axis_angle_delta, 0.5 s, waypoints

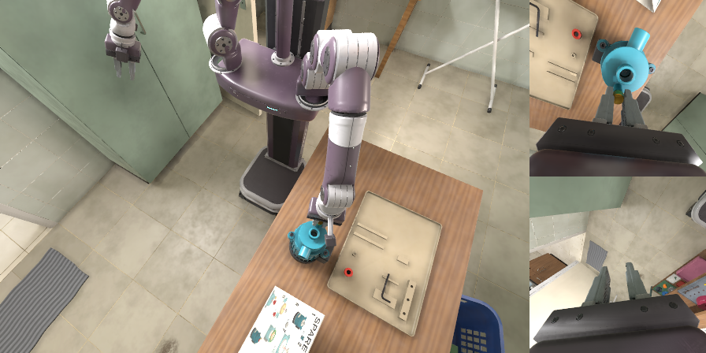R 327 -429 420, 31 -29 -91, -54 73 -42, 30. L 431 396 272, 1 1 -100, 26 -97 0, 18. Base. Camera 684 369 1004, -37 -25 -89, -50 87 -3

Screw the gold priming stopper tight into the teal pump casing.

right position: 0.0 0.0 0.0; rotation: -0.43 -0.90 -0.05 0.1
left position: 0.0 0.1 0.0; rotation: 0.01 0.01 -1.00 62.4; gripper: 0.0
base: 0.0 0.0 0.0
